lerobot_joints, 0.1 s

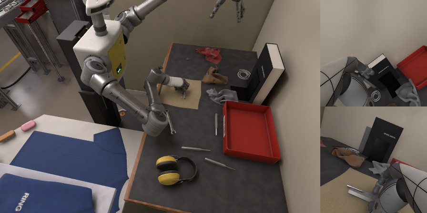R joints 64 35 -93 133 0 -96 118, 521 27 934, 33 25 -91, 94 -2 34, 9, tips 17 33 122, 18 69 124, 7 47 79, -11 43 71. L joints 116 44 -63 83 84 -99 64, 673 56 1408, 0 0 -100, -100 0 0, 104, tips 9 10 133, 25 -112 135, 7 -113 135, -11 -113 131. Torso joints 717. Base. Camera 561 -837 1820, -14 61 -78, 98 21 -1
{"right_j1.pos": 63.8, "right_j2.pos": 34.7, "right_j3.pos": -93.0, "right_j4.pos": 132.8, "right_j5.pos": -0.3, "right_j6.pos": -96.0, "right_j7.pos": 118.1, "right_grip.pos": 9, "right_thumb_x.pos": 16.7, "right_thumb_y.pos": 32.5, "right_thumb_z.pos": 122.0, "right_index_x.pos": 18.1, "right_index_y.pos": 69.3, "right_index_z.pos": 123.6, "right_middle_x.pos": 6.8, "right_middle_y.pos": 46.7, "right_middle_z.pos": 79.0, "right_ring_x.pos": -10.7, "right_ring_y.pos": 43.1, "right_ring_z.pos": 71.2, "left_j1.pos": 115.7, "left_j2.pos": 44.1, "left_j3.pos": -62.6, "left_j4.pos": 83.3, "left_j5.pos": 84.1, "left_j6.pos": -98.8, "left_j7.pos": 63.8, "left_grip.pos": 100, "left_thumb_x.pos": 8.8, "left_thumb_y.pos": 10.0, "left_thumb_z.pos": 133.1, "left_index_x.pos": 24.9, "left_index_y.pos": -112.5, "left_index_z.pos": 134.8, "left_middle_x.pos": 6.5, "left_middle_y.pos": -112.6, "left_middle_z.pos": 135.3, "left_ring_x.pos": -11.3, "left_ring_y.pos": -113.3, "left_ring_z.pos": 131.3, "t1.pos": 716.7, "forward.pos": 0.0, "left.pos": 0.0, "turn_left.pos": 0.0}

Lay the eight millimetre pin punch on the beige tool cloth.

{"right_j1.pos": 64.0, "right_j2.pos": 34.7, "right_j3.pos": -92.8, "right_j4.pos": 133.0, "right_j5.pos": 0.0, "right_j6.pos": -96.2, "right_j7.pos": 118.0, "right_grip.pos": 9, "right_thumb_x.pos": 16.6, "right_thumb_y.pos": 32.8, "right_thumb_z.pos": 121.9, "right_index_x.pos": 18.0, "right_index_y.pos": 69.0, "right_index_z.pos": 123.4, "right_middle_x.pos": 6.3, "right_middle_y.pos": 46.9, "right_middle_z.pos": 80.0, "right_ring_x.pos": -10.7, "right_ring_y.pos": 43.4, "right_ring_z.pos": 70.6, "left_j1.pos": 115.7, "left_j2.pos": 44.1, "left_j3.pos": -62.6, "left_j4.pos": 83.3, "left_j5.pos": 84.1, "left_j6.pos": -98.8, "left_j7.pos": 63.8, "left_grip.pos": 100, "left_thumb_x.pos": 8.8, "left_thumb_y.pos": 10.0, "left_thumb_z.pos": 133.1, "left_index_x.pos": 24.9, "left_index_y.pos": -112.5, "left_index_z.pos": 134.8, "left_middle_x.pos": 6.5, "left_middle_y.pos": -112.6, "left_middle_z.pos": 135.3, "left_ring_x.pos": -11.3, "left_ring_y.pos": -113.3, "left_ring_z.pos": 131.3, "t1.pos": 716.8, "forward.pos": 0.1, "left.pos": 0.0, "turn_left.pos": 0.0}
